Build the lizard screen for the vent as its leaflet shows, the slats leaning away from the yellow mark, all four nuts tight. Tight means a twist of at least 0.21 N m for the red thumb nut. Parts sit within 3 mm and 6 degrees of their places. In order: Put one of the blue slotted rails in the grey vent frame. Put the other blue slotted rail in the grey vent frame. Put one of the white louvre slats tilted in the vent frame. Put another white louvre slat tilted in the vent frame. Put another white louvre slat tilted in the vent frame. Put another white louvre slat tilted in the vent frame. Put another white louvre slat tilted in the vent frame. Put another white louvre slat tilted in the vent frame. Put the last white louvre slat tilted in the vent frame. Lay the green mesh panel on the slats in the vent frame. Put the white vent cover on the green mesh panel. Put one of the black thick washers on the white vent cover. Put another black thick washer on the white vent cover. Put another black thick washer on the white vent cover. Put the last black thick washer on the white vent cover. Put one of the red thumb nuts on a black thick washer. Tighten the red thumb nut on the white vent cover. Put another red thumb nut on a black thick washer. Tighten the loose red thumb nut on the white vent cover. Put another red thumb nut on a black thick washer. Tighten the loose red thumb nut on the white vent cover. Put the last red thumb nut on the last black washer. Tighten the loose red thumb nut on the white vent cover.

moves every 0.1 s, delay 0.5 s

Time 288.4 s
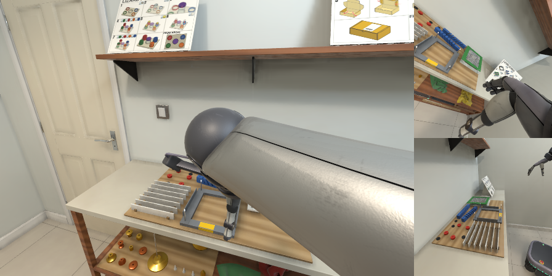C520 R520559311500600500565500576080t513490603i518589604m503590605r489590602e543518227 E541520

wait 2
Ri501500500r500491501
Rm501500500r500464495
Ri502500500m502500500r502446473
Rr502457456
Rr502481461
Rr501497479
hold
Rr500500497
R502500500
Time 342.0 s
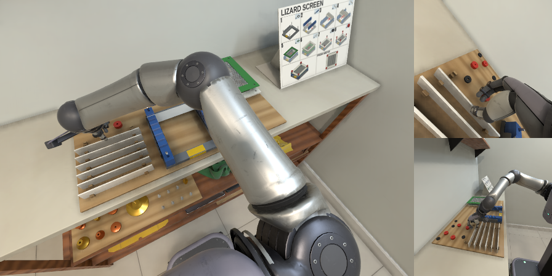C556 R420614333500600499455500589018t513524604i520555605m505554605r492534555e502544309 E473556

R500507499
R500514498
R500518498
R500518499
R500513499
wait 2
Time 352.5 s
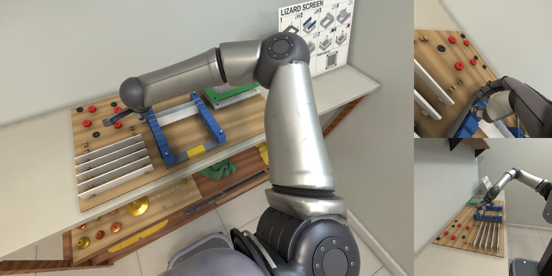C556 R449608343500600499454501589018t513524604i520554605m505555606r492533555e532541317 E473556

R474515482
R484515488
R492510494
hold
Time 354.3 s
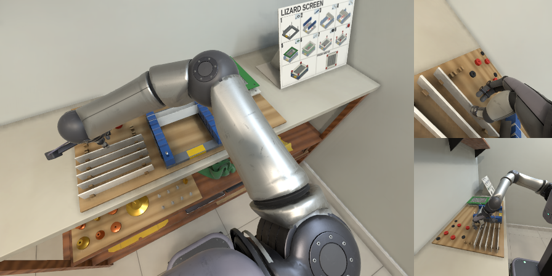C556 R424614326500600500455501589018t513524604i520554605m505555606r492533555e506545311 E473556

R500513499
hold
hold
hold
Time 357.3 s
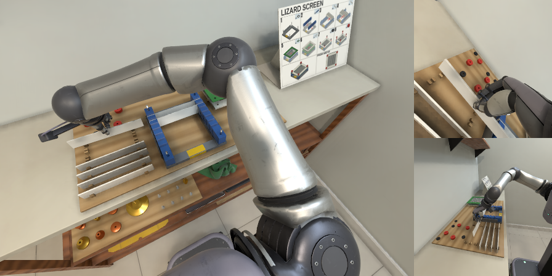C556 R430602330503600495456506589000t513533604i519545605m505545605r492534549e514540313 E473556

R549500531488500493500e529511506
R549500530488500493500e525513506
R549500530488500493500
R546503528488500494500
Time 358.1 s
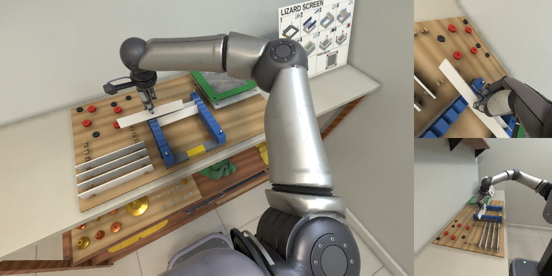C556 R463601350516593468458536584000t513533604i519545605m505545605r492536547e538545319 E473556

R502508501
hold
hold
hold
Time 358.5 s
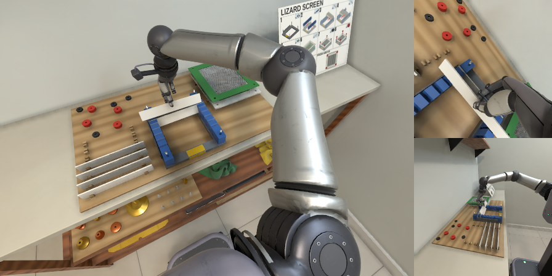C556 R475603357520589459460546579000t513533604i519545605m505545605r492536547e541548320 E473556

hold
R499499498
R499500498500499500500
R500504497500497501500
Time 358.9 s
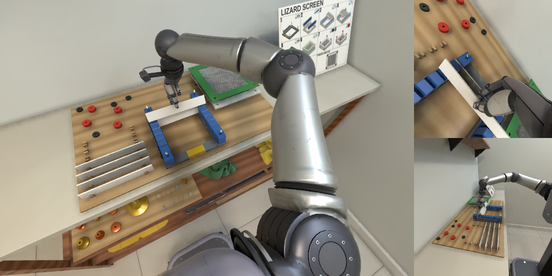C556 R477606359521588457461548578000t513533604i519545605m505545605r492536547e542549320 E473556

R501509496500496502500
R502512495
R502511494
R501507495
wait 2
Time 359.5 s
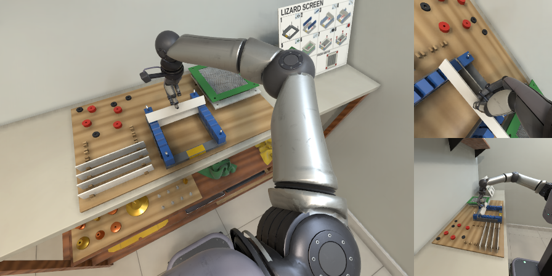C556 R477607359522588457459548578000t513533604i519545605m505545605r492536547e542550320 E473556

R500500498
hold
hold
hold
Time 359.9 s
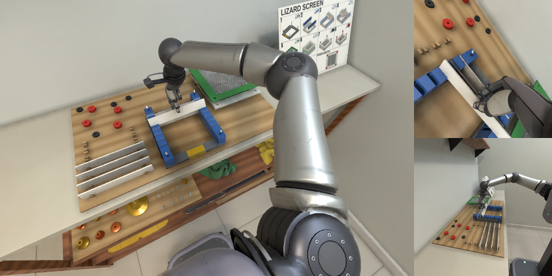C556 R478611357521588458457547577000t513534604i519545605m505545605r492536547e543551321 E473556

hold
hold
R499498498
hold
hold
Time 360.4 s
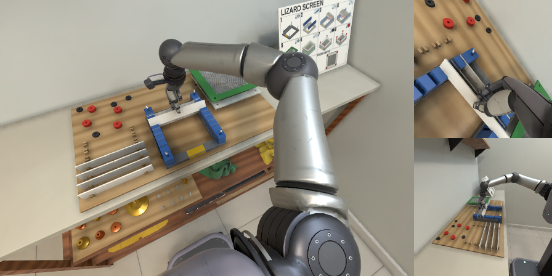C556 R478611357521588458457547577000t513533604i519545605m505545605r492536547e544551321 E473556

R499499498502499501500e505503500
R500500497505499502500
R501502496509500504500
R502503494511500506500
R502504494513500507500
R502504493514500507500
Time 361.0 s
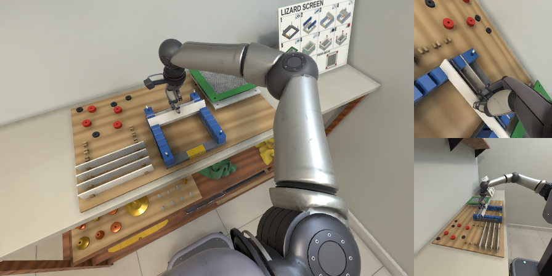C556 R478611357521588458457547577000t513533604i519545605m505545605r492536547e544551321 E473556

R502504494514500507500
R502503494515500507500
R502504493515500507500
R502506492514500507500
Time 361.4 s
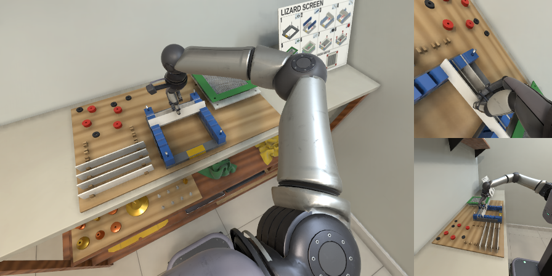C556 R478612356517593468454536581000t513533604i519545605m505545605r492536547e549551320 E473556

R502506493512500506500
R501505494509500505500
R501503495t502513495m500490495
R500501497
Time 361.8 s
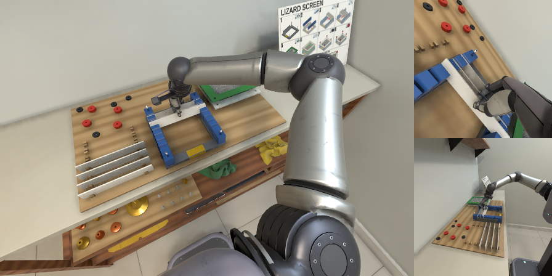C556 R479614355509598483453519586000t513534604i519546605m505545605r492536547e556550318 E473556

Re503505500
hold
hold
Rm497489494
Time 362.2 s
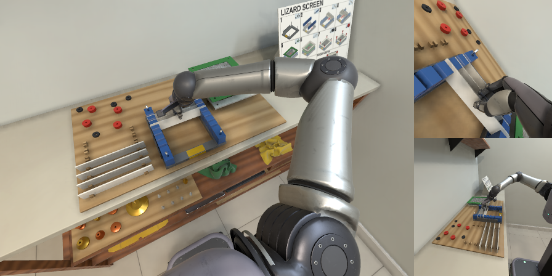C556 R479616354503600494452507587000t513535604i520547606m506546606r492536547e560551317 E473556

hold
Rt501509497i499494498m498491496
R500499497t500503499i500498499m501497498
R501499496t500499500i500501500m501501500
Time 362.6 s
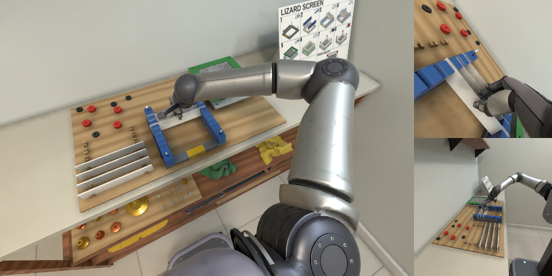C556 R479616354503600495452506587000t513534604i520547606m507546606r492536547e560552317 E473556

Rt500498500i500502500m501502500
Rt500496500i499502499m501502499
Rt500495500i499503499m501503499
Rt500494500i500504499m500506499r500499504
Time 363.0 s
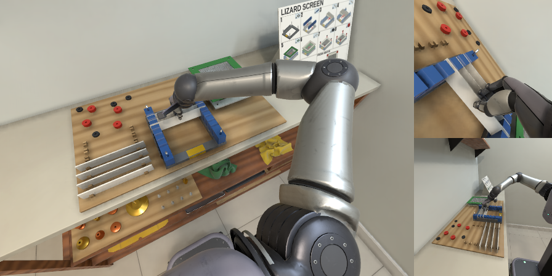C556 R479616354503600495452506587000t513534604i520547606m505546606r492536547e561552317 E473556

Ri500504500m499505499
Rm498504499r500499504
Ri500500501r500499504
Rt500497500i501500500m498505500r500499504
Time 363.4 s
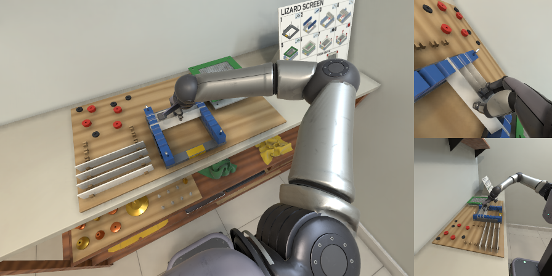C556 R480616353503600495452506587006t513532604i520551606m507550606r492536547e561552317 E473556

R499497502i500500499r500499504
R498495503i500500499m499506500
R495488503m499505501
R491481500500500500500m500505501
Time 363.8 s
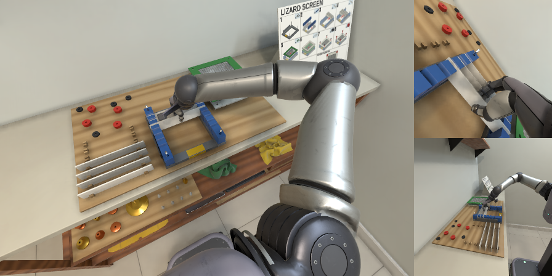C556 R479616353503600495452506587014t513527604i520555606m506552604r492535552e561552317 E473556

R480479491501500500500m501499501
R470481481m501497500
R461487473501501501500
R456493469501501501500m500498500e463491506
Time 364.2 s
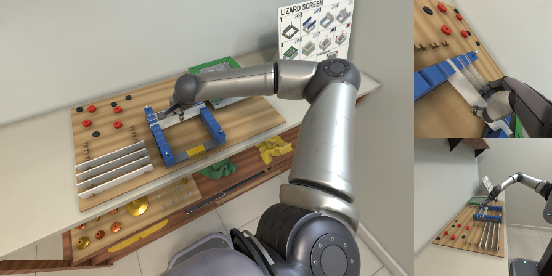C556 R479615354503600495452506587018t513524604i520555605m504556604r492534555e561551317 E473556

R454497467501501501500e459493506
R453499466501501501500e455494504
R452500466501501501500e453494502
R452499466502501501500e450494499
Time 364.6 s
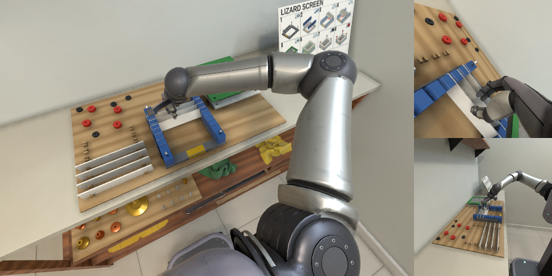C556 R473609351503600496452505587018t513524604i520555605m505556605r492534556e557548317 E473556

R452499466e450496497
R453500465502501501500e450496494
R453500465e450499492
R453500466501501501500e449500489
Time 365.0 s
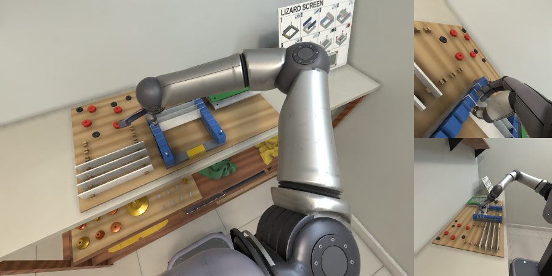C556 R457608340502600497453504588018t513524604i520555605m505555605r492534556e541545319 E473556

R457505469501501501500e453504489
R462511473e458507489
R473515479e468510492
R482515486
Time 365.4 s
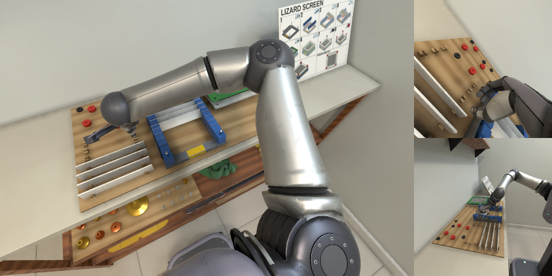C556 R444608330501600499454502589018t513524604i520555605m505555605r492534556e530544318 E473556

R491511492
hold
hold
hold
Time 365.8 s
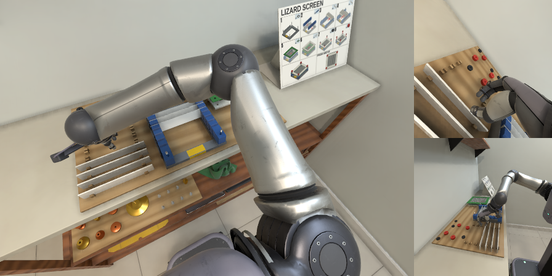C556 R431610321501600499455501589018t513524604i520555605m505555605r492534556e515544315 E473556

R500500499
hold
hold
hold
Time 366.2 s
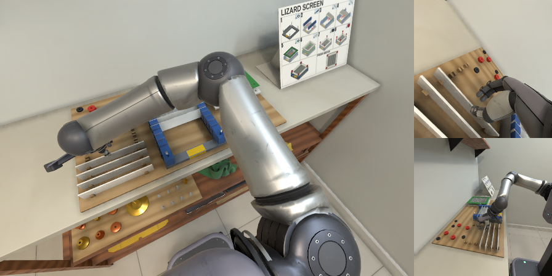C556 R427614319500600500455500589018t513524604i520555605m505555605r492534556e509547314 E473556

hold
R500500500
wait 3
R501507499
R501514499
R500519499
R500518499
R500513499
hold
